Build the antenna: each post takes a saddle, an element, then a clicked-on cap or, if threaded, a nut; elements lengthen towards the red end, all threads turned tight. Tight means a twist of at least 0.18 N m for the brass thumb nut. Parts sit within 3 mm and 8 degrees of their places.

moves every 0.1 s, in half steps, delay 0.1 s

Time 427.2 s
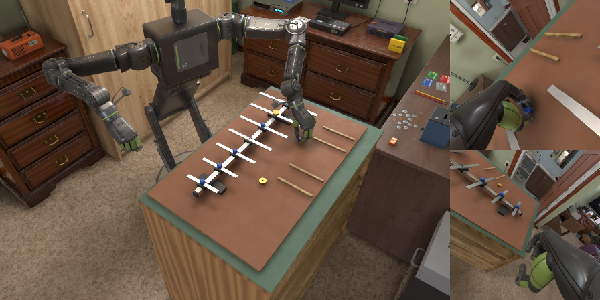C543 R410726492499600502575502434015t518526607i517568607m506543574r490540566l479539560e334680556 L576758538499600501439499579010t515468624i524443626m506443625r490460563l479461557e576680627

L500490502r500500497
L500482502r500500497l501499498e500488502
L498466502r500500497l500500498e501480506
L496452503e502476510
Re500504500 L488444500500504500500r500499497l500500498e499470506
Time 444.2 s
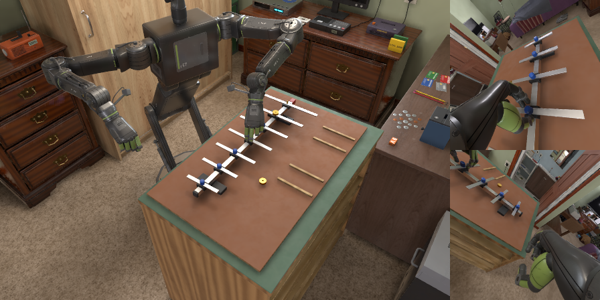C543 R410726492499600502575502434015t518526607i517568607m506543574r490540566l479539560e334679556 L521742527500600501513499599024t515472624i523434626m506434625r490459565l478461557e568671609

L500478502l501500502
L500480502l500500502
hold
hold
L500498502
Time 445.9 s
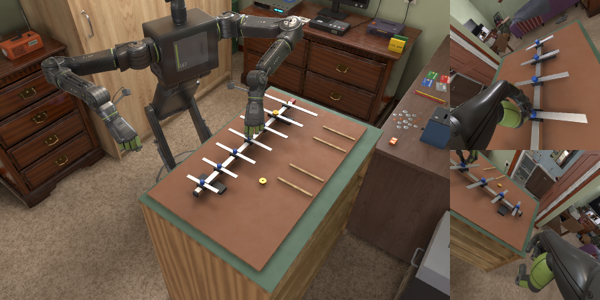C543 R410726493499600502575502434015t518526607i517568607m506543574r490540566l479539560e334679556 L521739525499600501514499599000t516457623i524447624m506447624r490460566l479461559e568669609

Lt499507503r500500501l500500501
Lt499509503
Lt499509502
Lt499510502
Lt499510502
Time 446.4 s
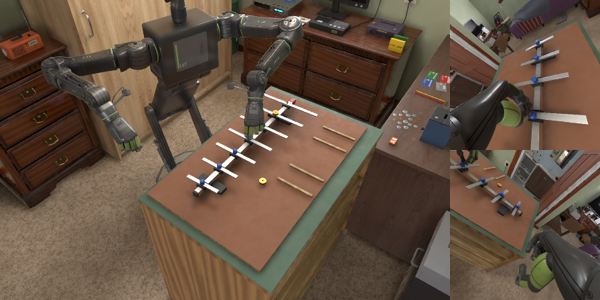C543 R410726492499600502575502434015t518526607i517568607m506543574r490540566l479539560e334679556 L521739525499600501514499599000t515459623i524445626m506445625r490460566l479461559e568669608

hold
Lt499509502
hold
L503506506
hold
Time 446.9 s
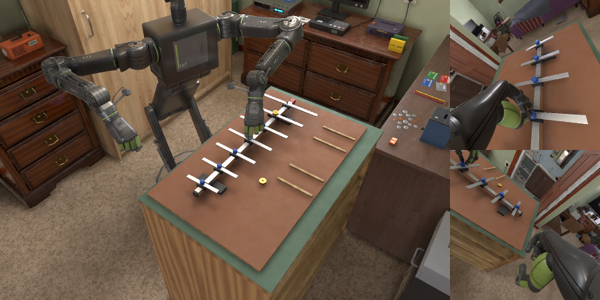C543 R410726493499600502575502434015t518526607i517568607m506543574r490540566l479539560e334679556 L521739525499600501514499599003t515463624i524445626m506445625r490460566l479461559e568669608

Lt500506502
hold
hold
L501504508
L502500510
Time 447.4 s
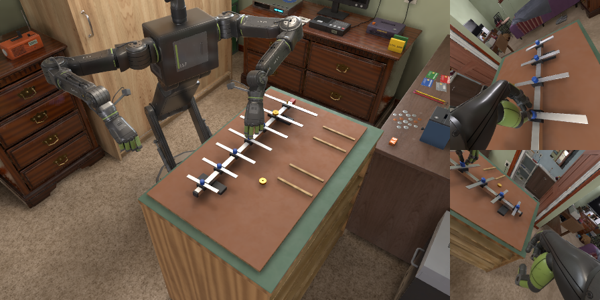C543 R410726492499600502575502434015t518526607i517568607m506543574r490540566l479539560e334679556 L521739525499600501514499599006t515465625i524445626m506445625r490460566l479461559e568669609

Lt500502501
L501498504t500498500
L500504502t500495499
L500508502t500495498
L500512502t500495498
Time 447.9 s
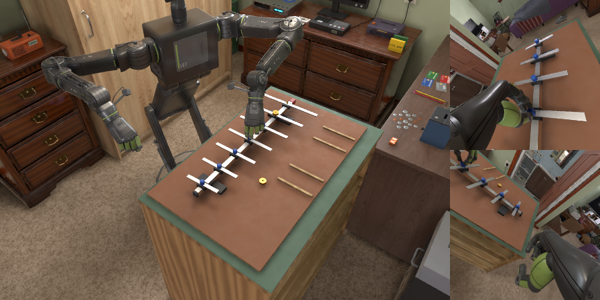C543 R410726493499600502575502434015t518526607i517568607m506543574r490540566l479539560e334679556 L521740526500600501514499599006t515466626i524445626m506445626r490460566l479461559e568669609

L500518502
Lt501494499
Lt502493498
Lt502492498i500499500
hold
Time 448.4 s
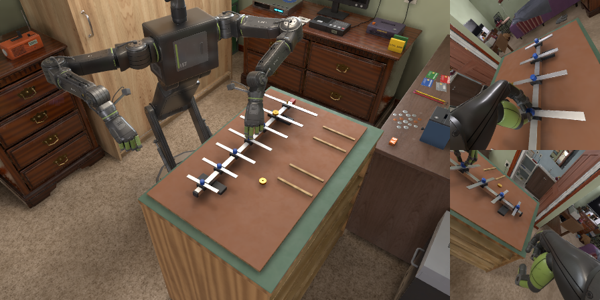C543 R409726493499600502575502434015t518526607i517568607m506543574r490540566l479539560e334679556 L521741526500600501514500599006t514466625i524445626m506444626r490460566l479461559e568670609

Lt502491498
L502504500t503490498
L500494500m500500499
L500486498t503490497i500500499
L499482496t502490497
L499486496
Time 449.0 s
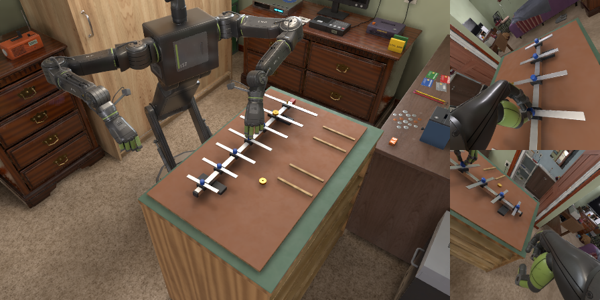C543 R410726492499600502575502434015t518526607i517568607m506543574r490540566l479539560e334679556 L521739526499600501514499599000t516459624i524444625m506444625r490460566l479461559e568669609

L500494498t499502501i500500501
L502500502t499506502m500500501
L502504502t499506502
L502506502
L500508502e497498496
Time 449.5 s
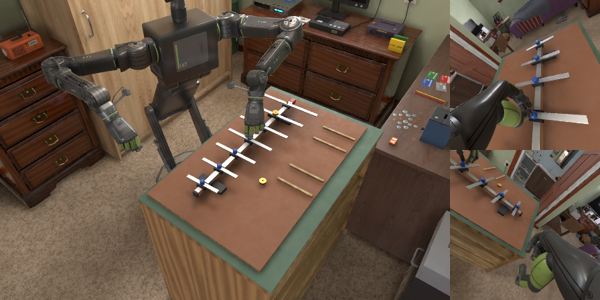C543 R410726493499600502575502434015t518526607i517568607m506543574r490540566l479539560e334679556 L521739525499600501514499599002t516461624i524444626m506444626r490460566l479461559e568669608

L501512504
L501518508t499501500
L503522508
L505524505
hold
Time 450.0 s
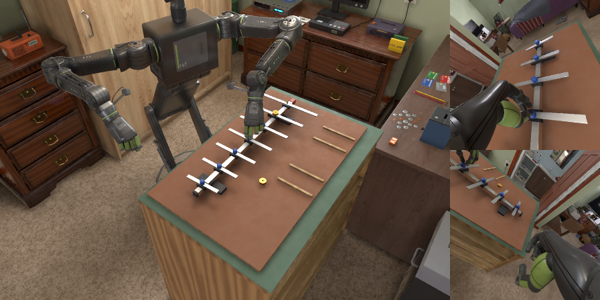C543 R409726493499600502575502434015t518526607i517568607m506543574r490540566l479539560e334679556 L521740525499600500514500599001t515460624i524444626m506444626r490460566l479461559e568669608

L505522503t500503501
hold
Lt500504502
L505524503
L505528503t500505502
L505534505
L505540505t500505501
L507544505
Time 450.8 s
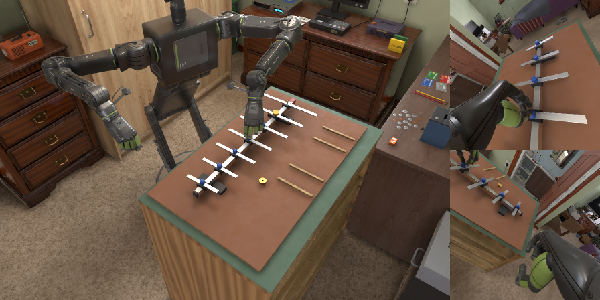C543 R409726493499600502575501434015t518526607i517568607m506543574r490540566l479539560e334679556 L520740525499600500514501599001t515460624i524444626m506444626r490460566l479461559e568669608

L507546503t500506502
Lt500507502
hold
Lt501507502
L507540507t502514502i500494500m500494500
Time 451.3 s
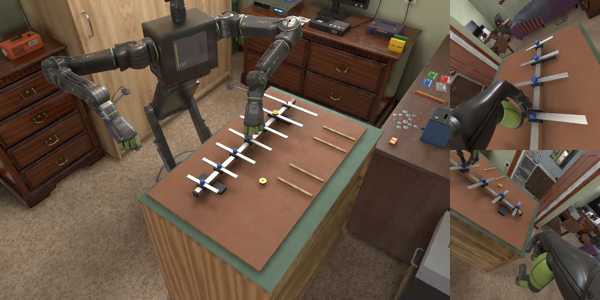C543 R409726493499600502575501434015t518526607i517568607m506543574r490540566l479539560e334679555 L520740525499600500514500599002t514461624i524444626m506444626r490460566l479461559e567669608

L508520511t502521502i500489500m500489500
L507498515502500500500t502524502
L504492513t501526503
Lt500503500
L499496506t499492499
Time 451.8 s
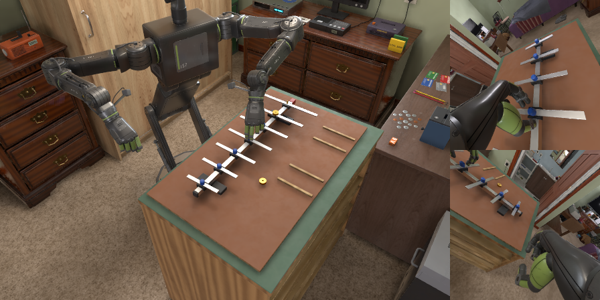C543 R410726492499600502575502434015t518526607i517568607m506543574r490540566l479539560e334679556 L522739526499600501514499599035t516483625i524433626m506433626r490460566l479461559e568669610

Lt499490499
L500500502
L500504500
L500510502
L501512504
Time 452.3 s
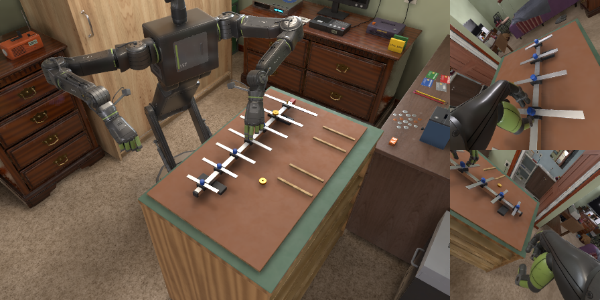C543 R410726492499600502575502434015t518526607i517568607m506543574r490540566l479539560e334679556 L521741527500600501514499599026t515474624i524433626m506433626r490460566l479461559e568670610

L501514504
L500512502
L500508502
hold
hold
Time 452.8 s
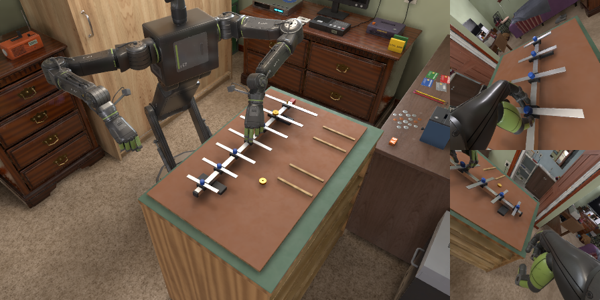C543 R410726492499600502575502434015t518526607i517568607m506543574r490540566l479539560e334679556 L521744527499600501514499599026t515474624i524433626m506433626r490460566l479461559e568672609

hold
Lt500495500i500506500m500506500
hold
Li500507500m500506500
Lt500496500i500507500m500506500
Lt500496500i500507500m500506500
Lt500498500i500502499m500506499
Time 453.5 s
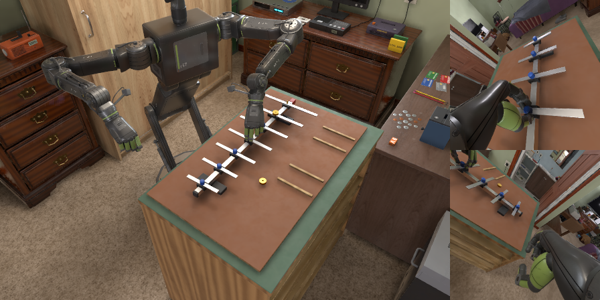C543 R410726492499600502575502434015t518526607i517568607m506543574r490540566l479539560e334679556 L521743527499600501514499599013t515468625i524441627m506441626r490460566l479461559e568672609

Lt500495498i499505498m500503498
Lt501489496i498507497m499504497r500500497l500499498
Lt501487496i498508498m499505497l501500497
Lt501490498i498507498r500500497l501500497
L501496504t501491498r500500497l501500498
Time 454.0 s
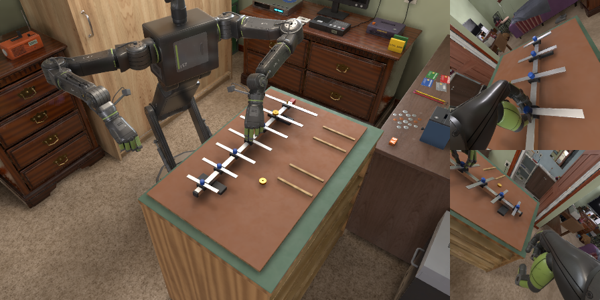C543 R410726492499600502575502434015t518526607i517568607m506543574r490540566l479539560e334679556 L521744527499600501514499599010t515467624i524442626m506442625r490460563l479461557e568672609

L501494504r500500497l500500498e498490498
L503492504t502490497r500500497l500500498
L501490504t502489496i499508497m500506497r500500497l500500498
L501488504t502487496i498509497l500499498
Li498510496m500507496r500499498l500499498
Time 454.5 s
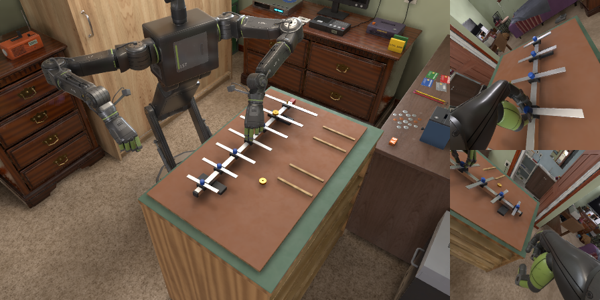C543 R410726492499600502575502434015t518526607i517568607m506543574r490540566l479539560e334679556 L521743527499600501514499599010t515466624i524441626m506442626r490460559l479460553e568670609

L500490502r500499498
Ll500499499
Lr500499499l500499499
L500492502t501494498i499505498m500504498
L500496502t500501500i500500501m500501500r500500501l500501501
Lt500502500i500498500m500498500l500501501
Lt500504500i500496500m500496500
L500488502t500509500i500489499m500490499r500500502l500500502
L500478502t500507500i499490499r500500503
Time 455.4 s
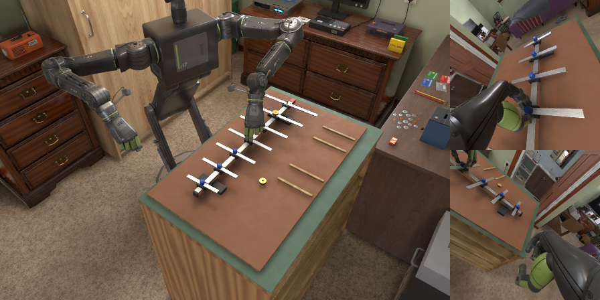C543 R410726493499600502575502434015t518526607i517568607m506543574r490540566l479539560e334679556 L521743527499600501514499599015t515469624i524439626m507439626r490459558l478460552e568670609

L501474504t500503500i499495499m500495500r500500504l501501505
L501476504r499500504
L506478509i500501500r499499503l501501504
L513474518i500501500r500500502l500500502
L525476534r500500502l500500502
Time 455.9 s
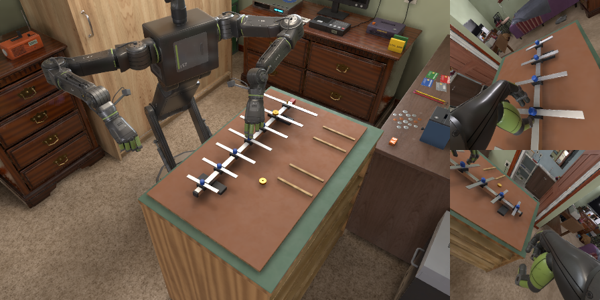C543 R410726492499600502575502434015t518526607i517568607m506543574r490540566l479539560e334679556 L522737527500600501514499599029t515475624i524431625m507431625r490459563l479461558e569668611

L540484554e523488559
L548494564r500501501
L551498566500502500500r500501501
L545506557
L532512541
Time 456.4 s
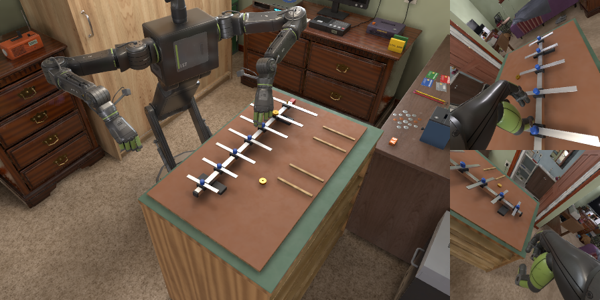C543 R410726493499600502575502434015t518526607i517568607m506543574r490540566l479539560e334679556 L533734542500600500515500599029t515475624i524432625m507431625r490460566l479461560e576667631

L516516523
L508516511
L503510504
L500504502
hold
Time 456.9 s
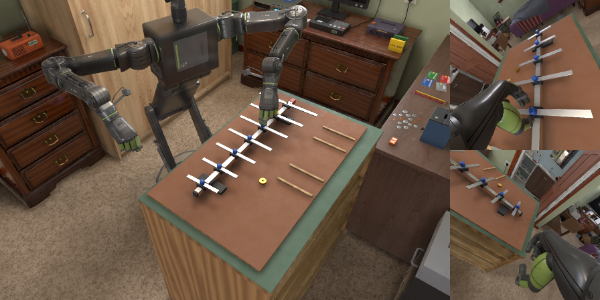C543 R410726492499600502575502434015t518526607i517568607m506543574r490540566l479539560e334679556 L537738546500600501515499599029t515475624i524432625m507431625r490460566l479461560e576669634

hold
hold
L498504502
L498512502
L500518502
L500518502
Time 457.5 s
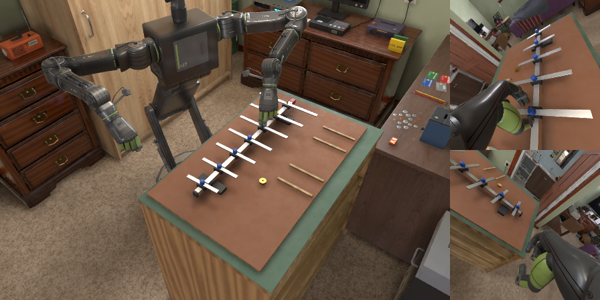C543 R410726492499600502575502434015t518526607i517568607m506543574r490540566l479539560e334679556 L536740546500600501515499599029t515475624i524432625m507431625r490460566l479461560e576670634

L500516502
L500510502e499500496
L501504504
hold
hold
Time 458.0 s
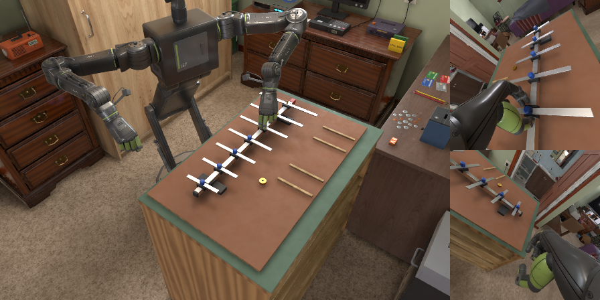C543 R410726493499600502575502434015t518526607i517568607m506543574r490540566l479539560e334679556 L536743547500600501515499599029t515475624i524432625m507431625r490460566l479461560e576671633

L500498502
Lt500495500i500505500m500505500
hold
Li500505500m500506500
Lt500496500i500505500m500506500
Li500505500m500506500
Lt500496500i500505500m500506500
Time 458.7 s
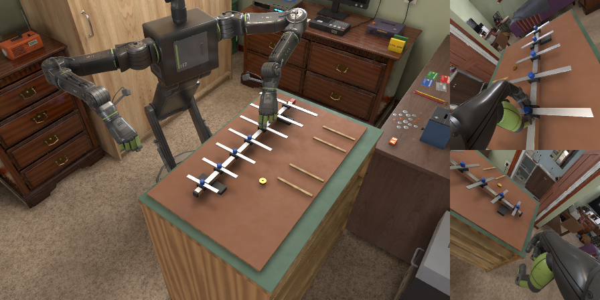C543 R410726492499600502575502434015t518526607i517568607m506543574r490540566l479539560e334679556 L536743546500600501515499599015t515469624i524439625m507439626r490460566l479461560e576671633

Lt500501500i500505500m500501500
Lt500498499i500502499m500502498
Lt501492497i499503498m499505497r500500499l500500499
Lt501486496i499505498m499507497r500500497l501500497
Lt501490497i499504498m500505498
L501494504i499504499r500500497l501499497
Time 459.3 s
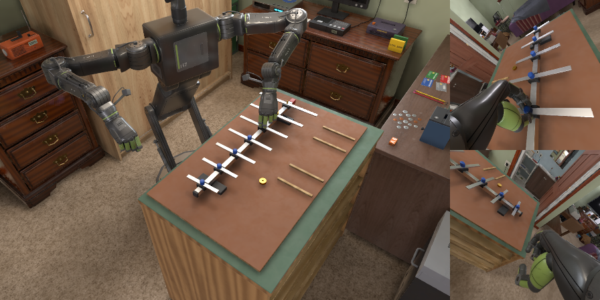C543 R410726492499600502575502434015t518526607i517568607m506543574r490540566l479539560e334679556 L536744546500600501515499599010t515467624i524441625m506442625r490460564l479461558e576671633

L500492502t500492498r500500497l501500497
L500490502i499505499l500500498
L500488502t500490497i499506498m499506498r500500497l500500498
Lt501489497i499507498l500500498
Lt501487496i499508497m499507497r500499497l500499498
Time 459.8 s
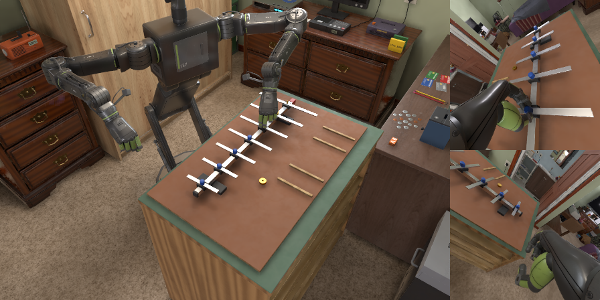C543 R410726492499600502575502434015t518526607i517568607m506543574r490540566l479539560e334679556 L536743546499600501515499599011t515467624i524441626m506442626r490460560l479460554e576671633

Ll500499498
Lt501486496i498508497m500508496
Lt500490497i498506498m500506497
L500496502t500497499i499502499m500502499
L501498504t500501500i500499500m500499500r500500501l500500501
Lt500503500i501497500m500496500
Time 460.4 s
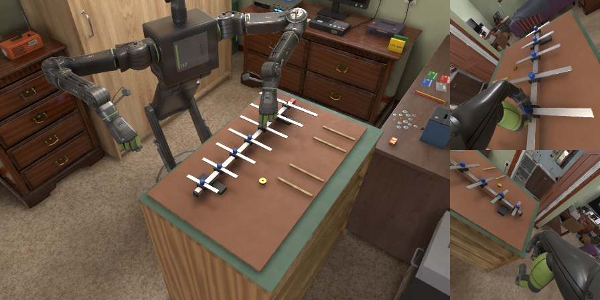C543 R410726493499600502575502434015t518526607i517568607m506543574r490540566l479539560e334679556 L536743546500600501515499599012t515468624i524440626m506441626r490459557l478459552e576671633

L501494504t500504500i500495500m500495500
L501486504t500508500i500491500m500490500r500500503l500500502
L498478502t500505500i500493500m500492500r500501504l500500503
L498476502m500496500l501502505
L498476500i499500500r500501503l501501504
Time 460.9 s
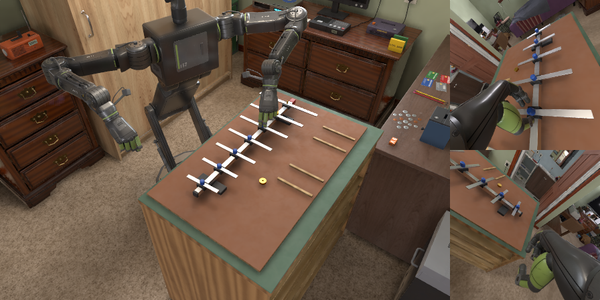C543 R410726492499600502575502434015t518526607i517568607m506543574r490540566l479539560e334679556 L536739546500600501515499599029t515475624i524431625m506431626r490460562l478460556e576669634

L488474488l501501503
L475474472r500500502l500500502
L458482451r500500502e482482436
L445490435e472484416
L440496426r500499501e465494407
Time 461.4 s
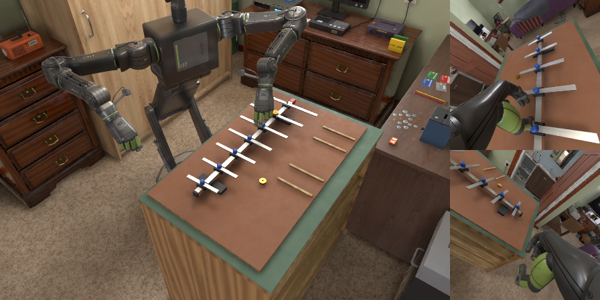C543 R410726493499600502575502434015t518526607i517568607m506543574r490540566l479539560e334679556 L528734536500600501515499599028t515475624i523432626m506432626r490461565l479461559e572665621

L437498424e459500408
L440498426e456500417
L440496428e451504420
L440496428e445506423
L440498428e442508429
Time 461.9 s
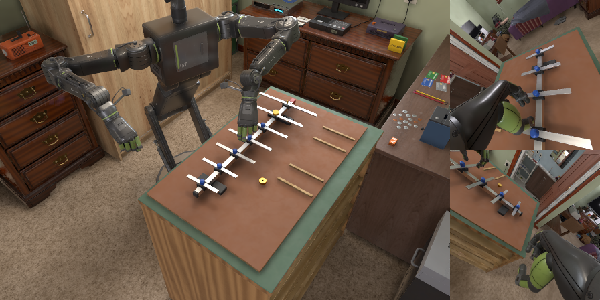C543 R410726492499600502575502434015t518526607i517568607m506543574r490540566l479539560e334679556 L511734514500600502515498599028t515475624i523432626m506432626r490460566l479461560e559666597

L440498428e437510432
L438498428e429514432
L440498428498502500500e428518440
L445498431
L456506447
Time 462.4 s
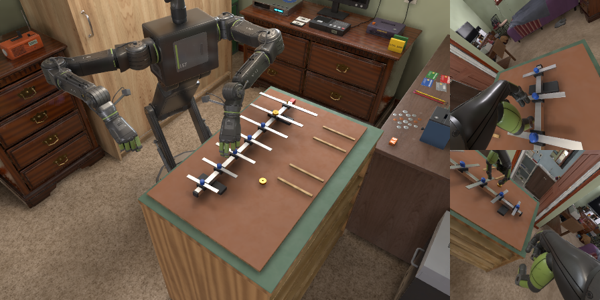C543 R410726492499600502575502434015t518526607i517568607m506543574r490540566l479539560e334679556 L495734493500600501516499599028t515475624i523432626m506432626r490460566l479461560e540670579

L469514465e456538471
L487516482e477540484
L497512496e490530492
L500504502
L503500504
